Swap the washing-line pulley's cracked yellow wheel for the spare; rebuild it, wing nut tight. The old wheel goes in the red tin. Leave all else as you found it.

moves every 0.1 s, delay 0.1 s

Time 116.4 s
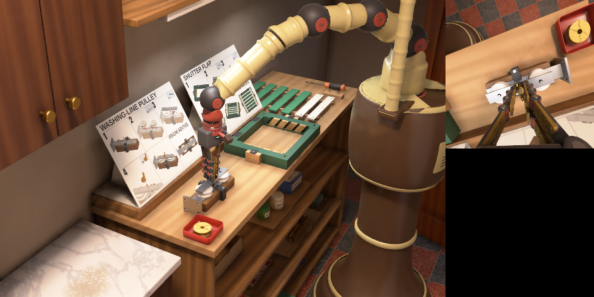C529 R493763681500600500415500447016e576639720

R503497500500555500500
R503497500500556500500
R503497500500556500500
R502497500500554500500
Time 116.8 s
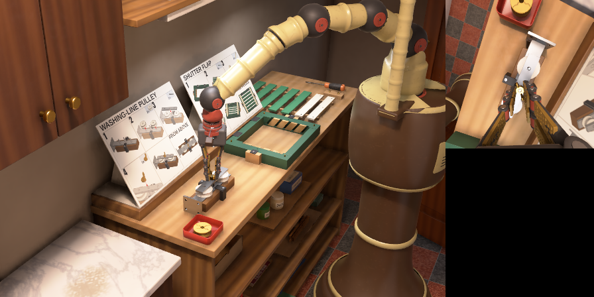C529 R494763680500600500404500527016e576639720

R502497500500547500500
R502497500500538500536
R502497500500523500500
R502497500500510500500
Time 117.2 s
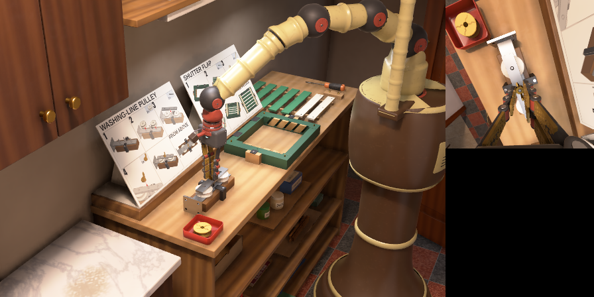C529 R494763680500600500438500579016e576639720

R502497500500502500500
R502498500500496500500
R502499500500484500500
R502498500500472500500
